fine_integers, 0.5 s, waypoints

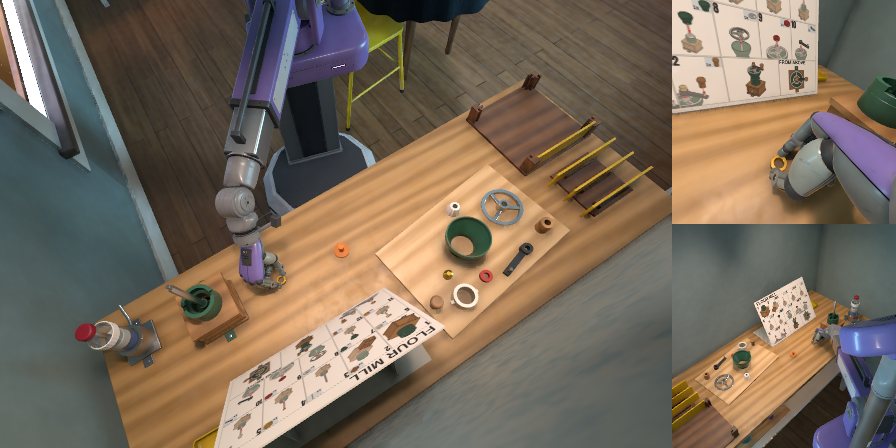R 703 -198 15, 17 39 -91, 86 -50 -5, 2, tips 15 31 122, 17 62 122, 6 33 79, -8 30 72, -17 30 63. Base. Camera 980 -56 843, -42 4 -91, 25 97 -8
70304,-19759,1539,-24704,-13994,-5095,194,1505,3067,12187,1726,6230,12240,644,3291,7861,-837,2951,7173,-1677,3029,6256,0,0,0

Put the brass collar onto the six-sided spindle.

70172,-19821,3791,-24704,-13995,-5094,0,1704,4625,11683,1859,4784,11846,746,3181,7215,-826,2839,6541,-1636,3070,5783,-5,0,1
